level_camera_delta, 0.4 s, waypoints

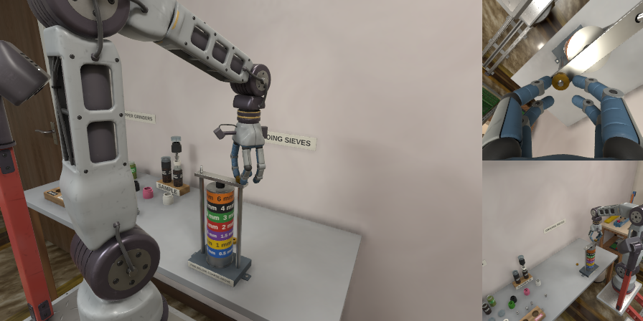R 22 278 695, 0 100 0, -37 0 93, 30, tips 19 -23 146, 18 23 146, -18 23 147, -18 -23 146. Base. Camera 599, 1 32 95, 100 -3 0

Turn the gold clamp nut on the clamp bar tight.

R489500510500405500499t500500500i500500500m500500500 B500500500
